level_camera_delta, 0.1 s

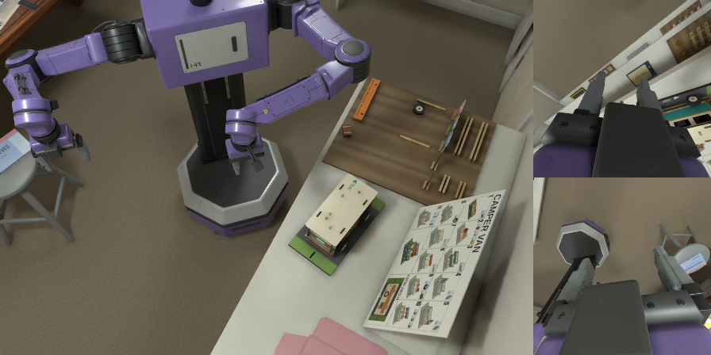R -568 1067 667, 0 100 0, -96 0 -27, 94. L -85 1144 685, 0 100 0, 97 0 24, 50. Base. Camera 1298, -2 87 49, 100 3 0

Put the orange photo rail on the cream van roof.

R500500500 L530505519500449500500 B500500500
